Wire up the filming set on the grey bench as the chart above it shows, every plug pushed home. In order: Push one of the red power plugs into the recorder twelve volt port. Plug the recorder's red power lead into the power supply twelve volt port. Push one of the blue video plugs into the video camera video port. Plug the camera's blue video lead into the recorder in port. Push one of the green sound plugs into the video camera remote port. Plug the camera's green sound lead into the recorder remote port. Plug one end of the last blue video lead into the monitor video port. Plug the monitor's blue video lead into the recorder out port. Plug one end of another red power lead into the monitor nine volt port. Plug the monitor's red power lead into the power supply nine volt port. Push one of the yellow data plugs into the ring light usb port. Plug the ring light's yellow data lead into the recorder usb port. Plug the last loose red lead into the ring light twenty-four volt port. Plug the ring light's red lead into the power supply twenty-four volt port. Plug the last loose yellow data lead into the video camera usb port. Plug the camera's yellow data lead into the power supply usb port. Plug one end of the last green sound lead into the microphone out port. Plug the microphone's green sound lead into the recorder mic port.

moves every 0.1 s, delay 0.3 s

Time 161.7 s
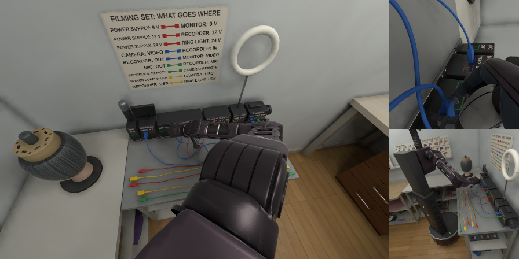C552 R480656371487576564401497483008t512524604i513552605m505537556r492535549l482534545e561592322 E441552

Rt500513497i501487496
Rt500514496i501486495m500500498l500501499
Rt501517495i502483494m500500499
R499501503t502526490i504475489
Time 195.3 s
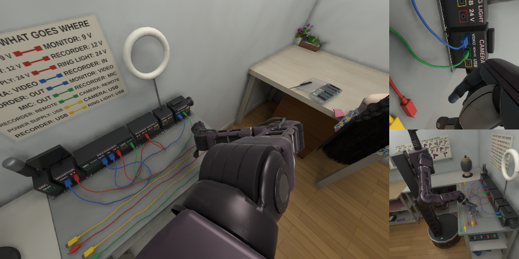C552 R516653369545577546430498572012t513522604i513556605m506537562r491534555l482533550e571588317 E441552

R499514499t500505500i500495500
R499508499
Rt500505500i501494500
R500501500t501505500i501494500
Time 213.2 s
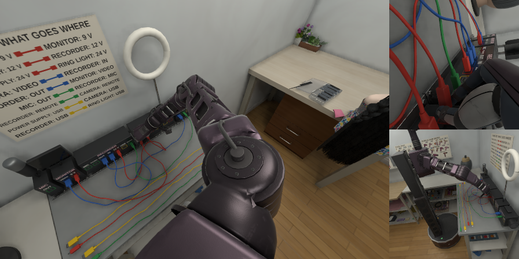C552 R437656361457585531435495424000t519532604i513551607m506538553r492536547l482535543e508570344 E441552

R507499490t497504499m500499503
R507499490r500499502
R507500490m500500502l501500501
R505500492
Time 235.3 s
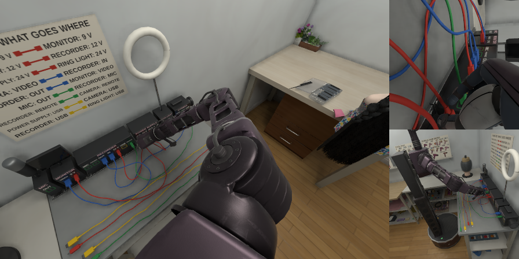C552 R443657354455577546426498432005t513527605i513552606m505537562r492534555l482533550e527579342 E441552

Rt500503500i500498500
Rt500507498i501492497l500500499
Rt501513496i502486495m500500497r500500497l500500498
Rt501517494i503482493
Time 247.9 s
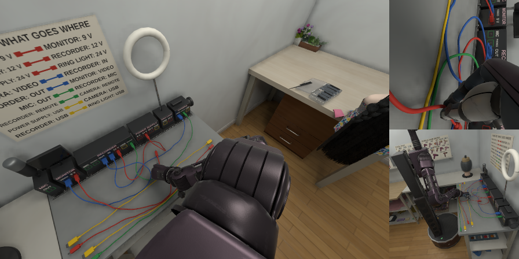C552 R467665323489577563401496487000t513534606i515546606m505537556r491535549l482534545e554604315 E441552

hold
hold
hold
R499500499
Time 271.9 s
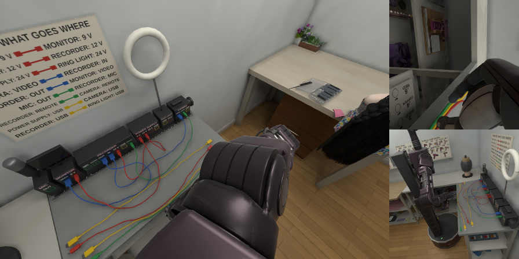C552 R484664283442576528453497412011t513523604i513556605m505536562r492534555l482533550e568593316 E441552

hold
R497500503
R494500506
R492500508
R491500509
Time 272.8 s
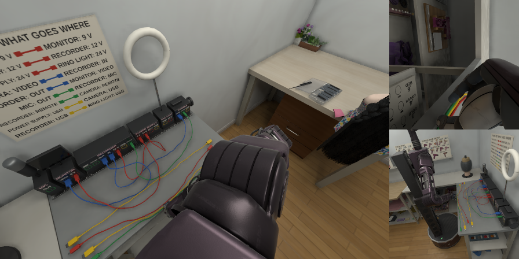C552 R481668286442577527453497412009t515524604i513556605m505536562r492534555l482533550e564594318 E441552

R479504521t488488504
R487498514t496494501
R497486506500501501500
R504475502500503501500t502500500
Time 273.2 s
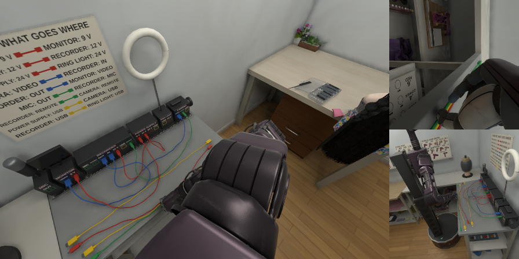C552 R477667291443577528453497412005t518529603i513556605m505536562r492534555l482533550e558594323 E440552

R507466508500508500500t502502500
R509460518500513500500t502502500
R510458523500517500500
R509459524501518500500
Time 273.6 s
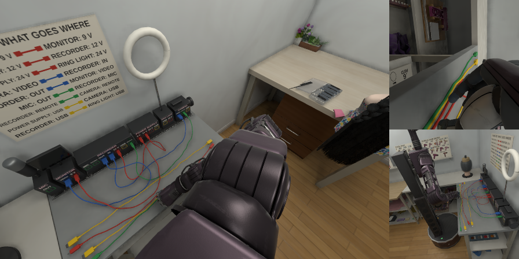C552 R475663296442577529452496413013t511520605i513556605m505536562r492534555l482533550e559590325 E441552

R508465521501515500500
R505473516501512500500
R502485509
hold
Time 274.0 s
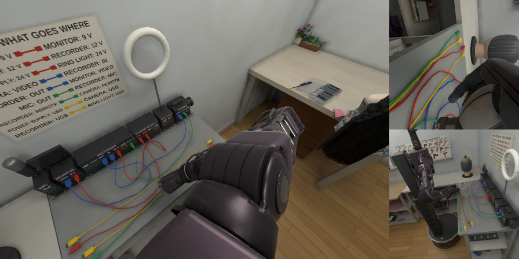C552 R479646305450577540434496425012t512522605i513556605m505536562r492534555l482533550e570580324 E441552

hold
hold
hold
hold
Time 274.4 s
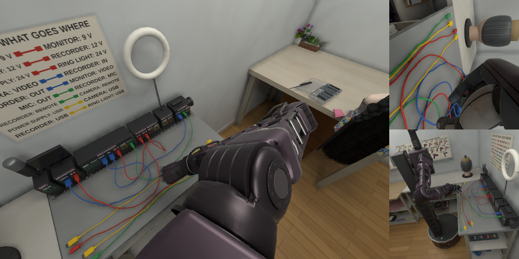C552 R481638309455577546426497432012t512522605i513556605m505536562r492534555l482533550e574575323 E441552

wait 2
R498501503500502500500
R498503516501510500500
R500505540503523499500
R508506566504538498500
R523505583504551498500e506530467
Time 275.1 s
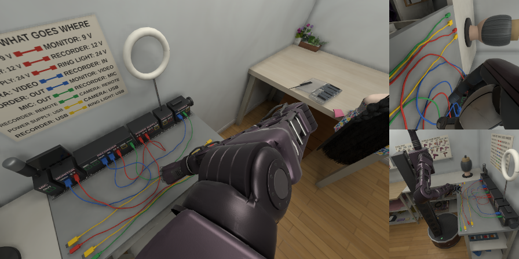C552 R481638310455577546426497433012t512522605i513556605m505536562r492534555l482533550e574576323 E441552

R544505587502562499500e505533462
R564505578501566502500e501535457
R574507557500563503500e498533457
R569508534500553502500e495526464
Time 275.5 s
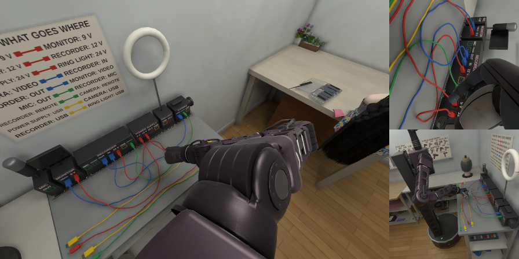C552 R483640331478575562406500467012t512522605i513556605m505536562r492534555l482533550e577585313 E441552

R549506515500537501500
R526503505500520500500
R508501501
hold
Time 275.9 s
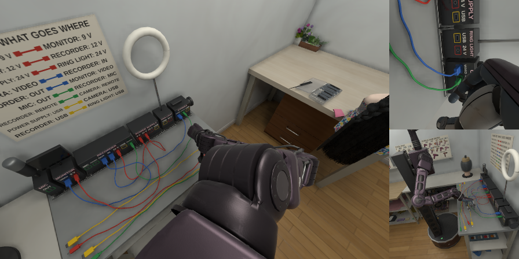C552 R514644361537576553419498559012t512522605i513556605m505536562r492534555l482533550e577597297 E441552

hold
R499502500
R500511501
R501522503
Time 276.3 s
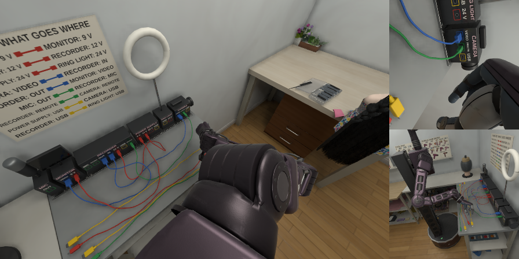C552 R521645362545577546431498572012t512522605i513556605m505536562r492534555l482533550e576600294 E441552

R503534505500501500500
R504540507
R502536504
R500529501
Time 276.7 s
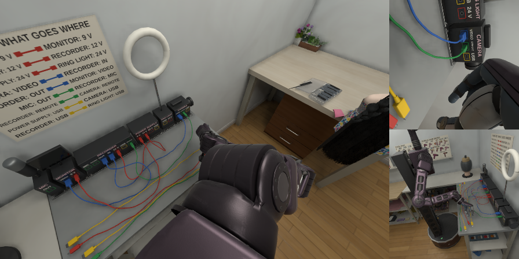C552 R521649363545576546431498572012t512522605i513556605m505536562r492534555l482533550e574602293 E441552

R500520500
R500514500t500506500i500495500e496504500
R499508499e498502501
R499503500t500506500i500495500e499501501
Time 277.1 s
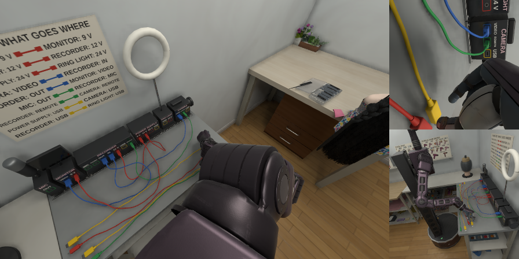C552 R523663365546577545432498573012t512522605i513556605m505536562r492534555l482533550e569607290 E441552

Rt501502500e499500500
Rt502506498i501494498m500500499l500500499
Rt503511497i502490497m500500497r500500498l500500498
hold
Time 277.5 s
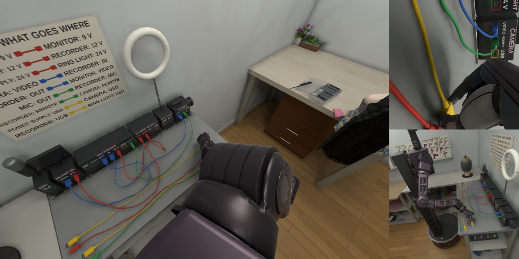C552 R523668365546576546431498573007t511526605i513553606m505536562r492534555l482533550e568608290 E441552

Rm500500497r500500497l501500498
Rm500500497l501500498
Rt502509497r500500498
Rm500500497r500500498l500500498
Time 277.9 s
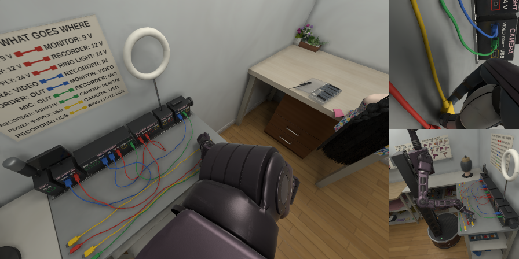C552 R523668365545576546431497573005t511527605i513552605m505537561r492534554l482533549e568608290 E441552

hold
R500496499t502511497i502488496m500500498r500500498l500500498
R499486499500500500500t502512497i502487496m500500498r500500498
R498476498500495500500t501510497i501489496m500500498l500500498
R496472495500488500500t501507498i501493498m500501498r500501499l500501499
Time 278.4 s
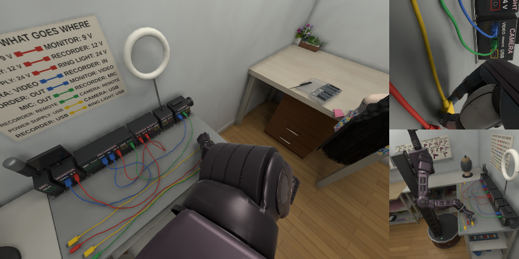C552 R523668365545576546431497573005t512527604i513553606m505537556r492533551l483533546e567608290 E441552

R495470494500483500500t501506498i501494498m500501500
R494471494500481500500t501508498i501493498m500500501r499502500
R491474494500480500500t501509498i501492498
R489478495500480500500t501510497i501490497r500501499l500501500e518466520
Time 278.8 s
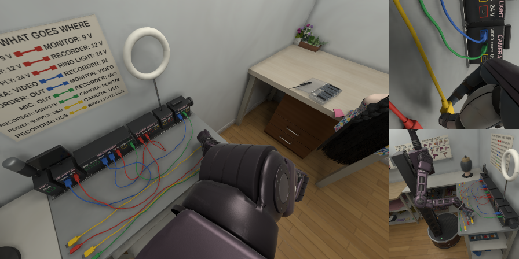C552 R522661365543577548428497569005t512527605i513552605m505537554r492533549l482533544e574603291 E441552

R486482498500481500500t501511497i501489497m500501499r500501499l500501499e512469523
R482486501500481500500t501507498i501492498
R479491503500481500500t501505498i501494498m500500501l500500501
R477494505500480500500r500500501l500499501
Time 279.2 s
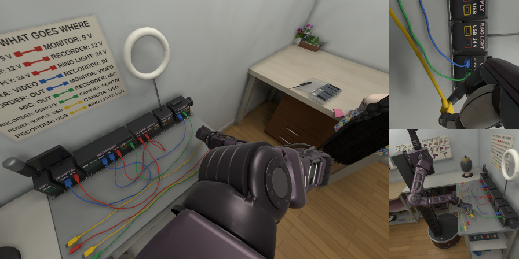C552 R519650362528577558412497547005t512527605i513552605m505537554r491535549l482534544e583589298 E441552

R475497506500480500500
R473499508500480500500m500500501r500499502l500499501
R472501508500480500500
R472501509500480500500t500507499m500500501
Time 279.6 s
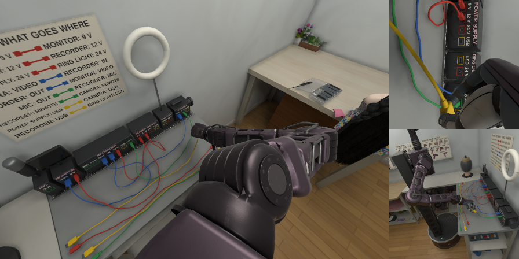C552 R511644363511577563402497520006t512527604i513552605m505537554r492536548l482535544e583579309 E441552

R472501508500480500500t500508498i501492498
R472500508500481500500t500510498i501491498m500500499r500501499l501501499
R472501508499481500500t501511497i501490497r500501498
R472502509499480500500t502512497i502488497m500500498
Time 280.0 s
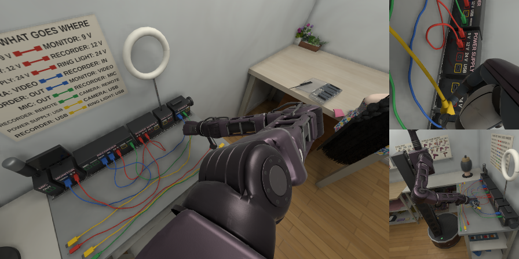C552 R498644367490576564401497487006t512526604i513552605m505537555r492535550l482534545e576573322 E441552

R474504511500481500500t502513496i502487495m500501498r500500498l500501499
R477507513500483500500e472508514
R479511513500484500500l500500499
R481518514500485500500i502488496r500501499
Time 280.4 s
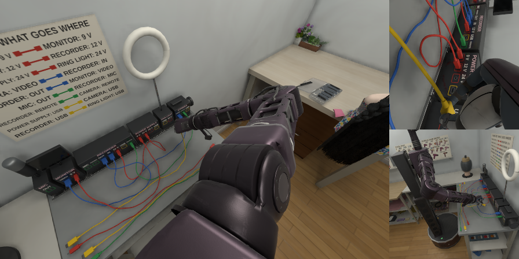C552 R485645370472577558409497460005t511527604i513552605m506537554r492536548l482535544e564568333 E441552

R483522515500487500500
R485519514500491500500
R488511511500495500500
R493504506t502509498i502491498
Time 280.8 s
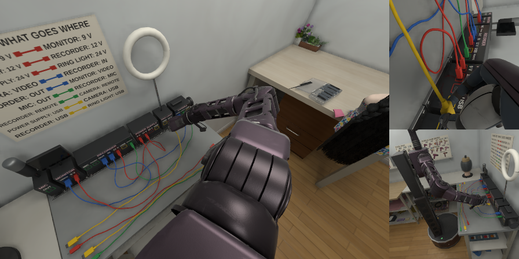C552 R476651376459576550420497439005t511527605i513552605m506538553r492536547l482535543e552575337 E441552

Rt501506499i501494499m500499501r500499501l500500501
Rm500499502r500499502
Rl500499502
Rt501506498m500500502r500500502
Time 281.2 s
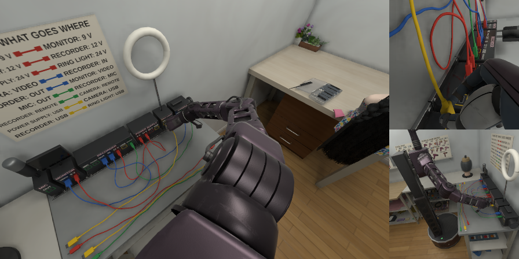C552 R472656380454576546427497432005t511527604i513552605m506538553r492536547l482535543e543584337 E441552

hold
hold
R501499499
hold
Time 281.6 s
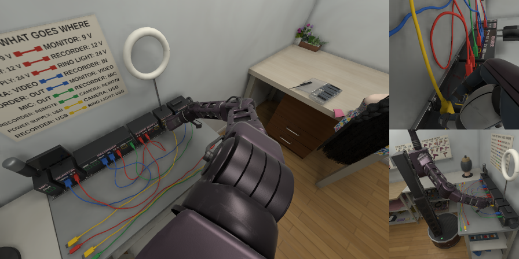C552 R472656380455576546426497432005t512527605i513552606m506537555r492535549l482534545e542584337 E441552

R500499499
hold
hold
R498498502497501500500
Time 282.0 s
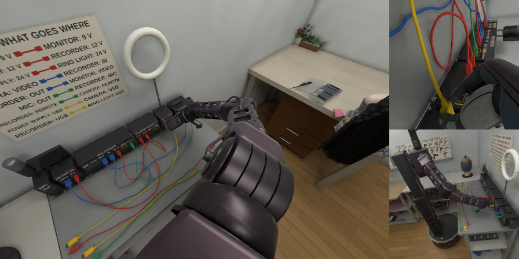C552 R472656380455576546426497432005t512527605i513552606m506537556r492536550l482534545e543583337 E441552

R496498504494501500500
R496498504495501499500
R496498504
R497499503499500500500
R497499502
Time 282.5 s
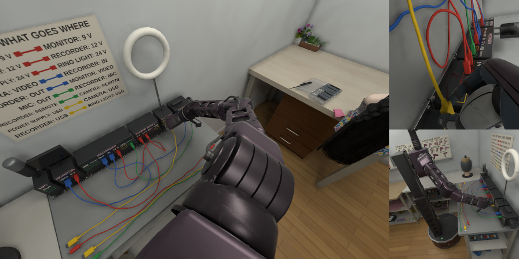C552 R471656382455579542426493433005t512527605i513552606m506537556r492536550l482534545e541584337 E441552

hold
R498500500i501493497
Rt499507498i501491497
Rt499509498i501490497m500500499r500500499
